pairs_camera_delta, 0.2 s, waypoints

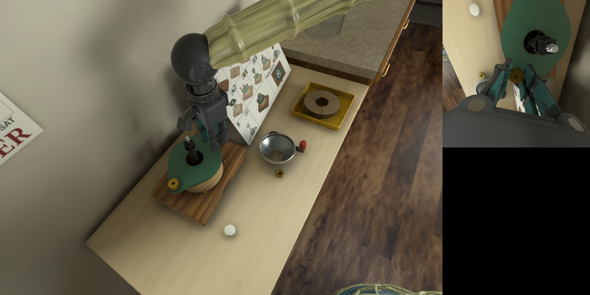R -18 -26 619, 12 57 81, -60 -61 52, 25. Camera 675, -12 -57 -82

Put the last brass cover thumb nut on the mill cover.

position x=-11 y=-27 z=+36 rotation rx=-1.9 ry=-11.5 rz=-16.3 grip=-6
